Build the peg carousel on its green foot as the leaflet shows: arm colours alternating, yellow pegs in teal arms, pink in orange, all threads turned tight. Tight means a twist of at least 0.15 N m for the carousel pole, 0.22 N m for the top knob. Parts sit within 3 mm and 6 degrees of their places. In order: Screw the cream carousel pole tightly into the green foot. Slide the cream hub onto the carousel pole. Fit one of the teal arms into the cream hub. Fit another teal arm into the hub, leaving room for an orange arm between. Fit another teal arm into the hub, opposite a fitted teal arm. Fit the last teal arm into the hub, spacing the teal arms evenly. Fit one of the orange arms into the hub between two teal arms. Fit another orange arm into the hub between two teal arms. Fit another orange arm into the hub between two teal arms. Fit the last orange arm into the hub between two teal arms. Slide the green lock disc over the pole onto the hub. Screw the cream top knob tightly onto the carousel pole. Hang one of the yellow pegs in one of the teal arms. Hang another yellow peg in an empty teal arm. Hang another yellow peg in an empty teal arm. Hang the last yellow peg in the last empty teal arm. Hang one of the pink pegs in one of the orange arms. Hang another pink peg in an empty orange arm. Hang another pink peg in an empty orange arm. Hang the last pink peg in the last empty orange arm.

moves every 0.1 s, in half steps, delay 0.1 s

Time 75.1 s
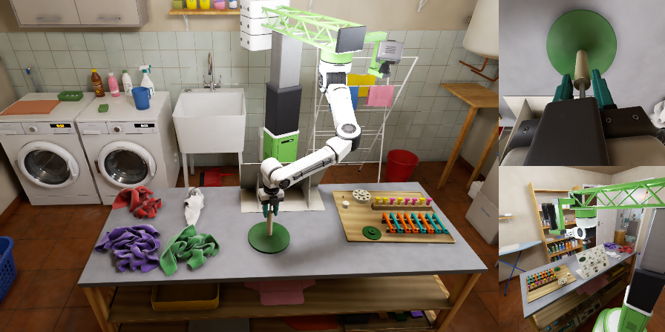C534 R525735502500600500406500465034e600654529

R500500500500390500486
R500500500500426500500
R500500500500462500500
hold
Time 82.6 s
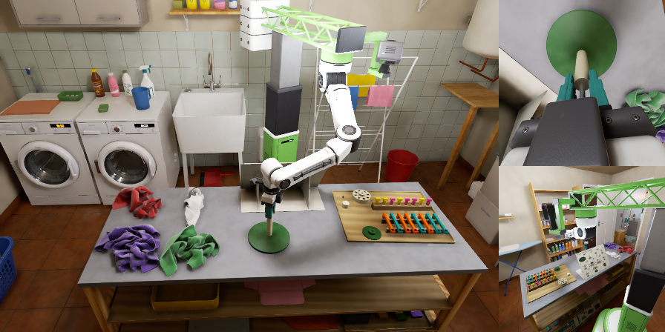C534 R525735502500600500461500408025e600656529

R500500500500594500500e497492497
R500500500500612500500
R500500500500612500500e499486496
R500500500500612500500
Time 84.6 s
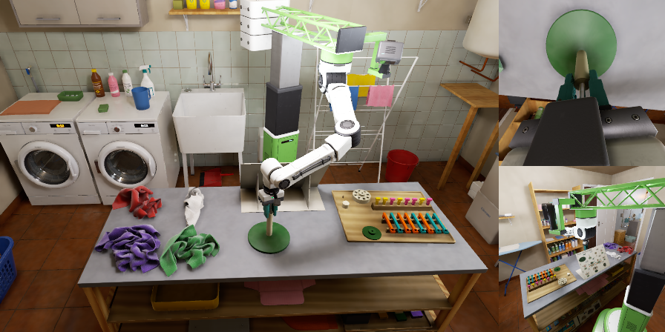C534 R525736502500600500596500529025e598650527

R500500500500612500500e497494499
R500500500500612500500
R500500500500608500510
R501500502500586500509e495496497
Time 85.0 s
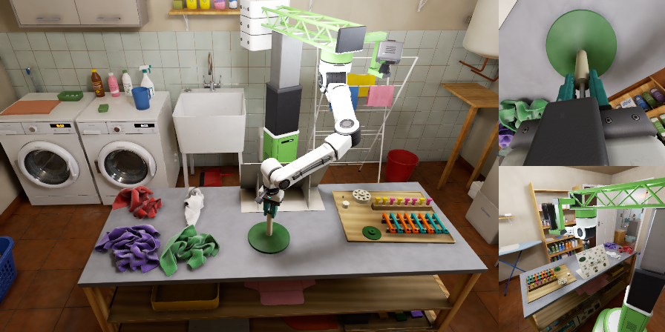C534 R525736502500600500586500449025e598649527

R500500500500558500500
R500500500500530500500
hold
hold
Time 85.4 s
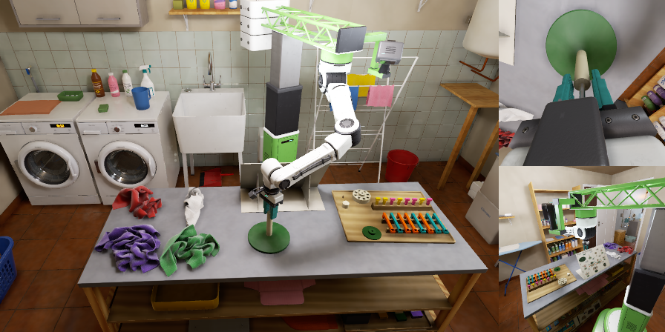C534 R525736502500600500561500421034e598648527

hold
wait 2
R501498502500454500500
R501498502500406500500e500502500
R500500500500388500500
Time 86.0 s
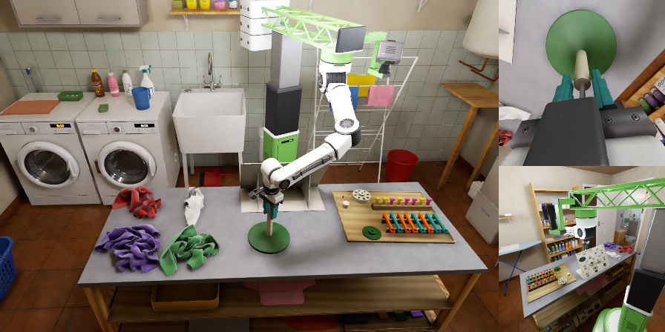C534 R525736502500600500571500430034e598648527

R500500500500386500500e500500500
R500500500500386500500
R498498501500386500500
R500500500500386500500e498506501
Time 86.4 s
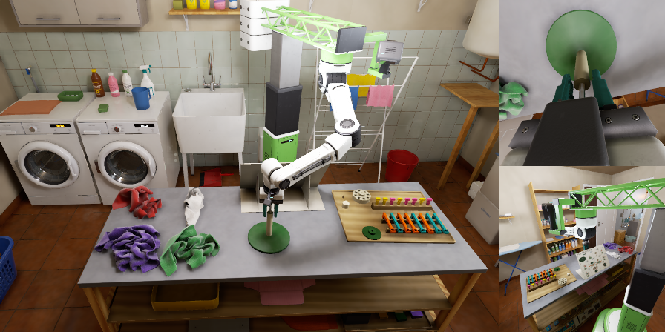C534 R525735502500600500600500506034e598649527

R500500500500388500500
R500498500500388500500e500500500
R501500502500386500500
R500500500500386500500e500502500
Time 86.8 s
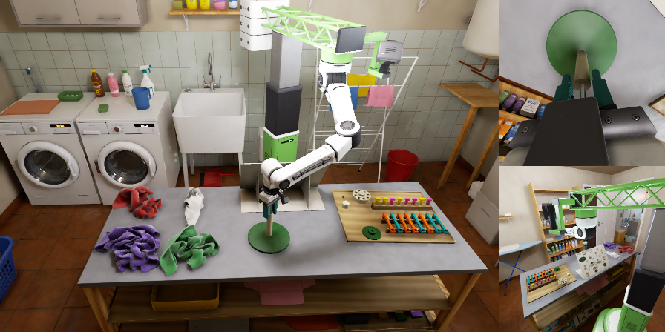C534 R525736502500600500562500579034e599650528

R500500500500386500500
R500498500500388500500e500502500
R501500502500388500500
R500500500500386500500
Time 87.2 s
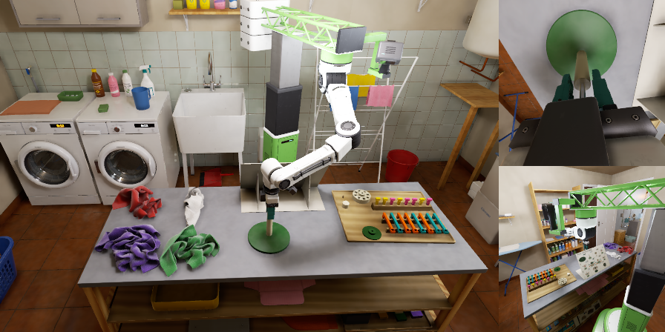C534 R525736502500600500482500598034e599651528

R498500501500386500500e496506501
R500498500500386500500
R500498500500388500500e503502501
R501500502500388500500
